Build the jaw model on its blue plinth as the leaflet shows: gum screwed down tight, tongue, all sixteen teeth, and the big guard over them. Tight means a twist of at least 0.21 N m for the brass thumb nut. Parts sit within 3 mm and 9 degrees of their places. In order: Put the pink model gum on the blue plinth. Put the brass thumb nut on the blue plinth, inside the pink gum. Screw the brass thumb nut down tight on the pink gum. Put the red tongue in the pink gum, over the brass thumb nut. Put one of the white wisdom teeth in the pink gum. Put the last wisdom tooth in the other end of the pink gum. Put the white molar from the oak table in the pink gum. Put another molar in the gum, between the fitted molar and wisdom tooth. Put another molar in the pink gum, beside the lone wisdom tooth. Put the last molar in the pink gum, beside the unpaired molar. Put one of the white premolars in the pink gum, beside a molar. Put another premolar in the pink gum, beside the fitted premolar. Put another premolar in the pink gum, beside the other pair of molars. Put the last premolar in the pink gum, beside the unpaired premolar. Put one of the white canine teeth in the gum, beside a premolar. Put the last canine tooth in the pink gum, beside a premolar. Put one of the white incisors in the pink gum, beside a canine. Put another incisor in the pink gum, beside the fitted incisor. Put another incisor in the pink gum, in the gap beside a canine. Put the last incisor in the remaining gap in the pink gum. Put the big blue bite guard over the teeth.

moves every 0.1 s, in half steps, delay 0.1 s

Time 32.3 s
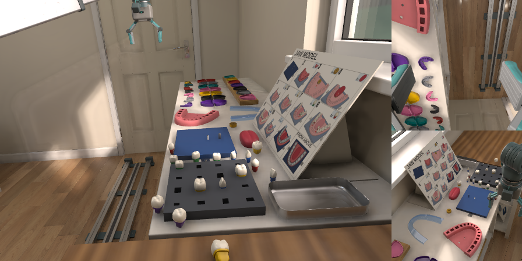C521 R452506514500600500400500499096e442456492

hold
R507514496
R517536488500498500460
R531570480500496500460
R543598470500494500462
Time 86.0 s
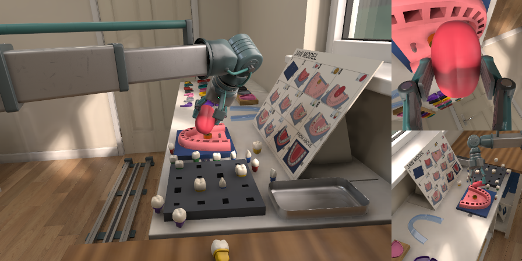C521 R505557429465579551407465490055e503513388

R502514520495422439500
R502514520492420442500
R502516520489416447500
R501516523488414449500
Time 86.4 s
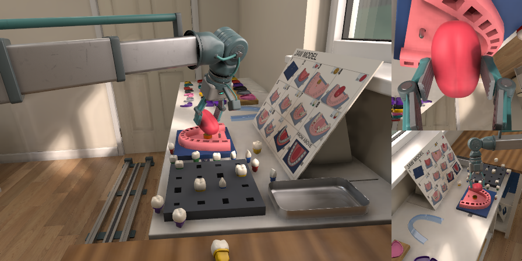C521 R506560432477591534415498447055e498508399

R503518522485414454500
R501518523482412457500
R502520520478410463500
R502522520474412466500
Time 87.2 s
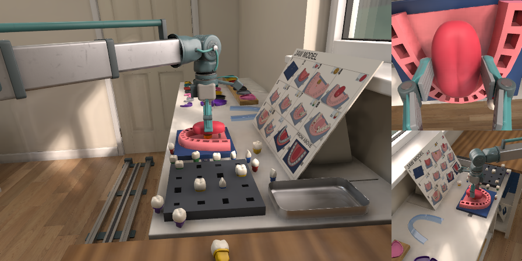C521 R506567439501600501498501400055e487510422

hold
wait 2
R500502500
R500506500500502500500
R500510500
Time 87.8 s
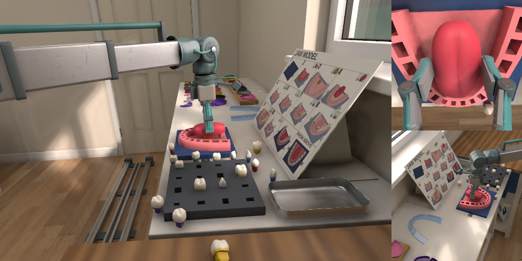C521 R506568439502600500503500400055e485511424

R500512500
R499514498
R499514498
R499514498
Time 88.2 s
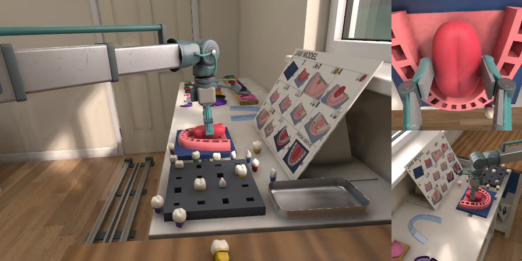C521 R506570439502600500502500400055e485513424

R500514500
R500514500
R500510500
R500506500
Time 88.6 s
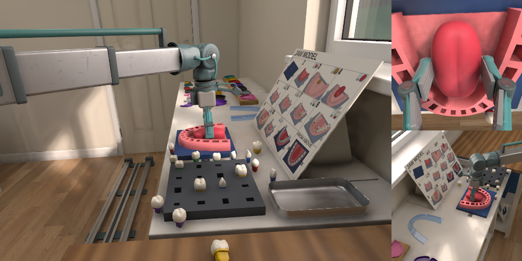C521 R506573439502600500502500400055e485515423

hold
hold
R500500500500500500500
hold
hold
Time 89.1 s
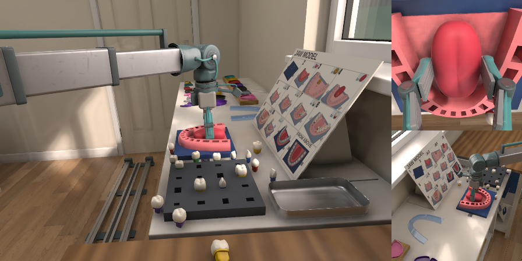C521 R506573439502600500502500400055e486515424

hold
R500500500500500500510
R500500500500500500508
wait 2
R500498500
R500478500
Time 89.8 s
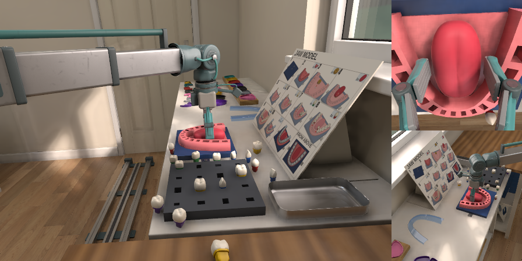C521 R506573439502600500502500400063e486515424

R499456498
R496448489500508500500
R489454472500518500470
R479468440500538500500
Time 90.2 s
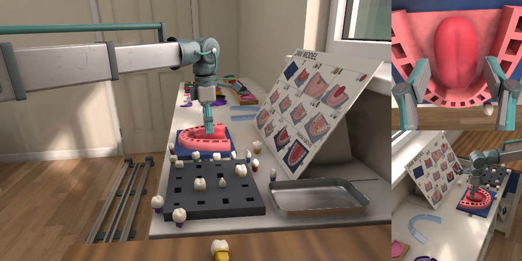C521 R506567439502600500501500400063e486510423

R464480407500558500500
R455486378502576499500
R447490361502588499500
R445494354503594501500
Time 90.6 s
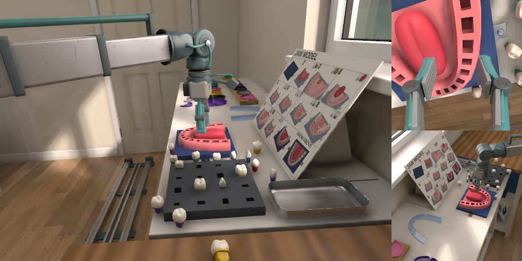C521 R501563425502600500471500404043e480506410

R444498350501596502500
R444500350501594502500
R444502352501594502500
R444504352499594503500
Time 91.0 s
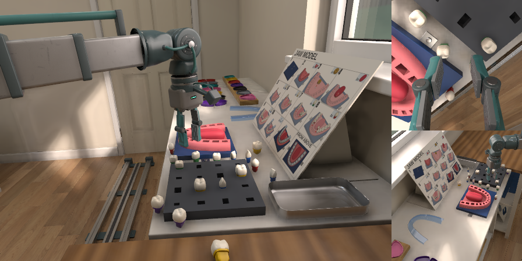C521 R492562399501600500424501435033e469506386

R444508352499594503500
R446512358499592503500
R449516367498586501500
R460520393498568501500
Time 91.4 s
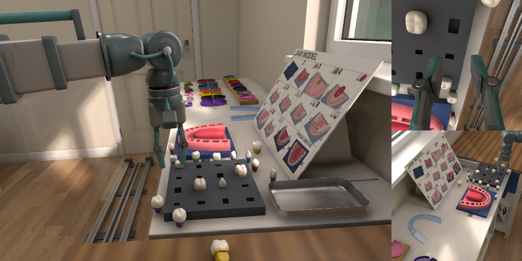C521 R482563374500600500401500485033e459507363

R472524425498548501500
R485518459500528500500
R494510481
hold
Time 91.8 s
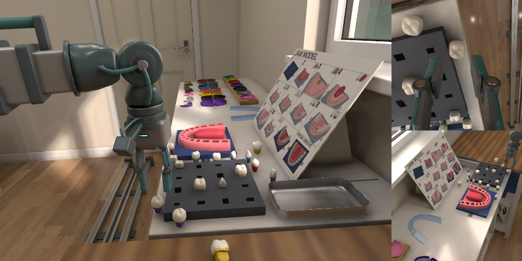C521 R476567358500600500402500519033e453510350

R500502500498500501500
R500500500
R500500500
R500506500
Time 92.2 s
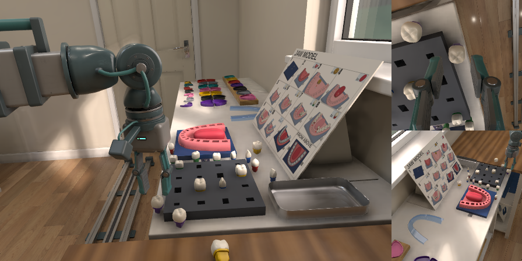C521 R476567358500600500402500521033e452510350

R501520502
R501532502500502500500
R501536502
R500530500
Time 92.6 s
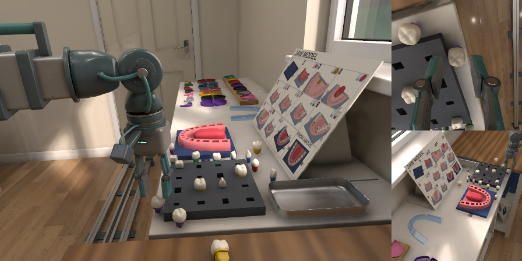C521 R476570358500600500402500521033e453512350

R500518500
hold
hold
R500500500500500500467
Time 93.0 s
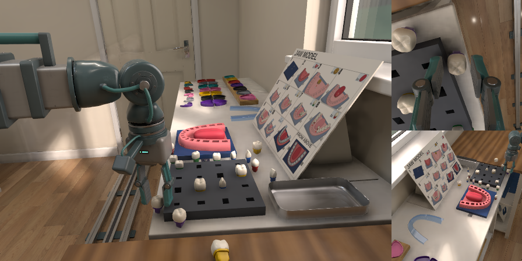C521 R476574358500600500402500522033e453515350

hold
hold
hold
hold
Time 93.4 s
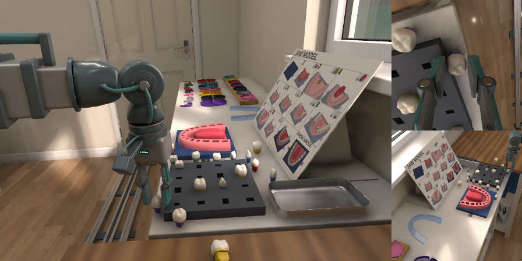C521 R476574358500600500402500522022e453515350

hold
hold
hold
R504478507500504500500
R512456517500512500500
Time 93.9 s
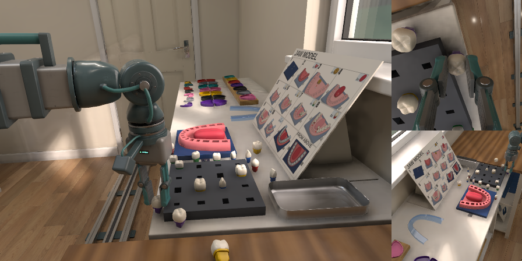C521 R476574358500600500402500522021e453515350

R529440545500530500500
R547440575500548500500
R564452601500564500500
R574464613500574500500
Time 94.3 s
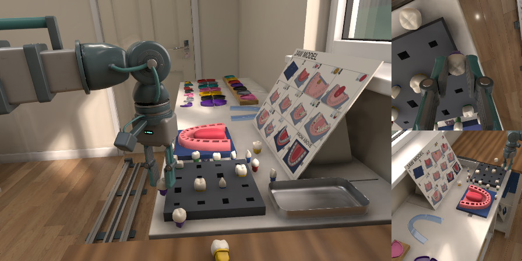C521 R480565364500600500407500536021e457509356

R578474620500578500500
R579482622502580499500
R579490624502580499500
R579496624502582499500
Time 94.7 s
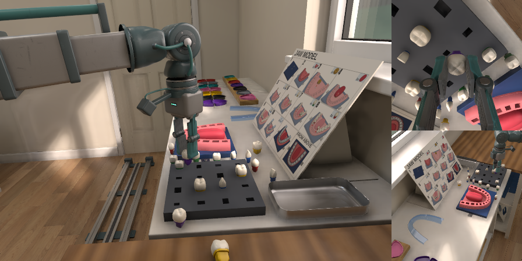C521 R493560385500600499432501573021e471504374

R579500624500582500500
R577504622500580500500
R572510613502574499500
R563514599502566499500
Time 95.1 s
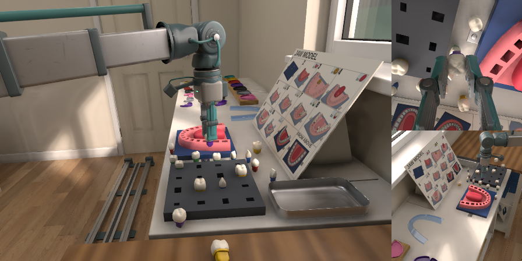C521 R507560406499600499474501597021e486504394

R546518571502548499500
R530520547502532499500
R514516523
hold
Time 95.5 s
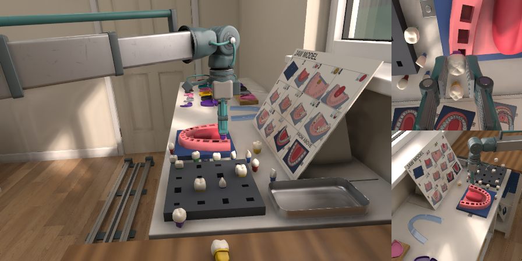C521 R516563420499600500506500600021e495506407

R501502502500502500500
hold
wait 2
R502504499
R504508499
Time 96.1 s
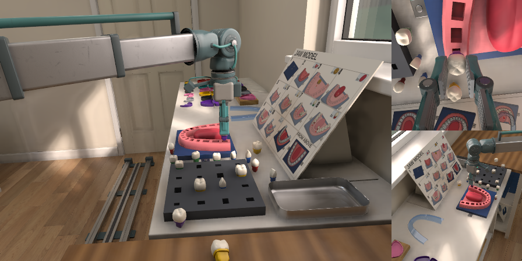C521 R517564421500600500509500600021e496507408

R504512499
R502514499
R500516500
R500516500
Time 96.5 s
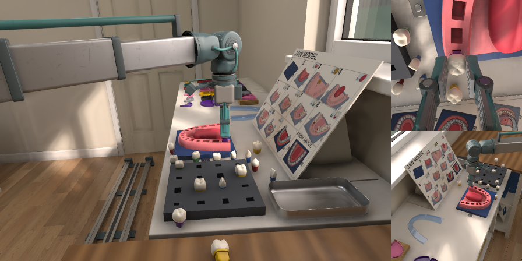C521 R517566421499600500509500600021e496509408

R500514500
R500514500
R500510500
hold
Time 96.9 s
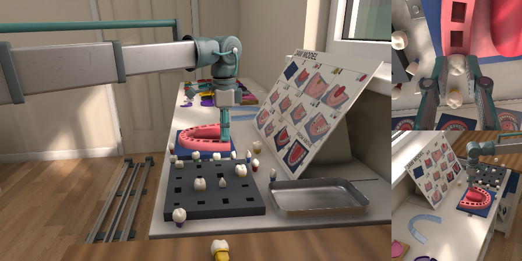C521 R517568421499600500509500600021e496511408

hold
R500502500500498500510
R500502500500498500507
hold
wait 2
